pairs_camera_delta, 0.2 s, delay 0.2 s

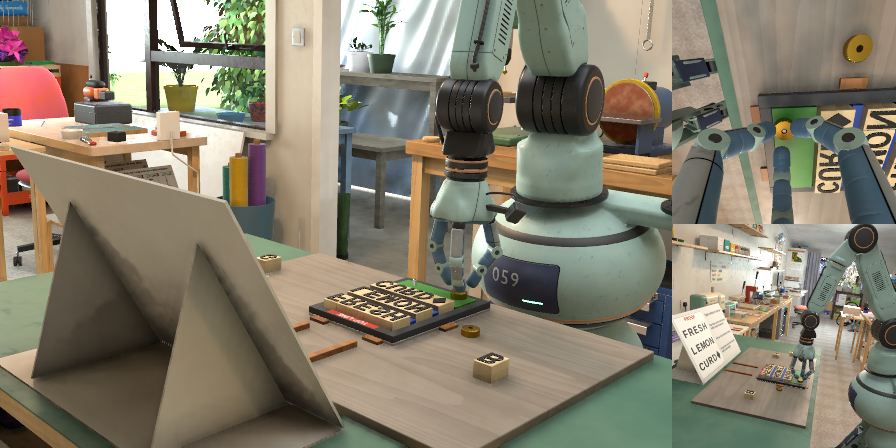R 180 80 1219, -2 97 23, -98 3 -20, 21, tips 0 -18 145, 17 6 146, -18 8 146. Base. Camera 412, 2 -97 -23

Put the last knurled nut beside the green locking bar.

position x=+0 y=-11 z=-38 rotation rx=+0.7 ry=-18.6 rz=-4.5 grip=+14 thumb thumb_x=+0 thumb_y=-7 thumb_z=+1 index index_x=+5 index_y=+6 index_z=+1 middle middle_x=-4 middle_y=+4 middle_z=+1 | base forward=+0 left=+0 turn_left=+0.0
